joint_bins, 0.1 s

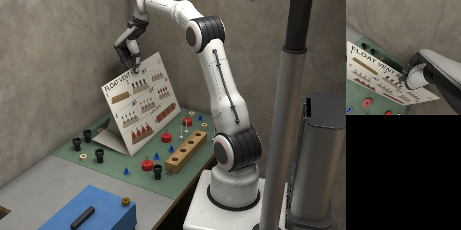R joints 46 27 67 -10 79 -58, 550 -435 274, -25 6 -97, 94 -23 -26, 0, tips 22 57 176, 24 75 178, 9 62 96, -14 58 85, -30 57 77. Torso joints 568. Base. Camera -35 1051 959, 24 -84 -49, -96 -27 -1

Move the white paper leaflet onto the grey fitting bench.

130 121 134 128 130 125 0 128 128 128 128 128 128 128 128 126 128 128 127 128 128 127 128 128 128 128
